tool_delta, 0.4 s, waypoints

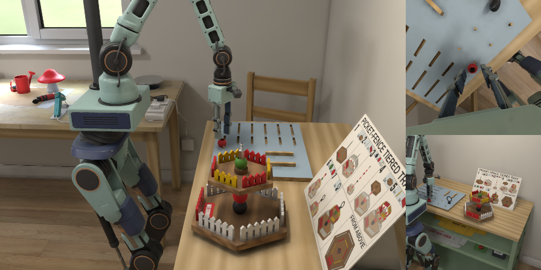R 62 617 1406, 0 100 1, -62 1 -78, 45. Base. Camera 701, -1 41 91, 100 2 0

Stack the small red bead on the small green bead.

R495496546500500500500 B500500500
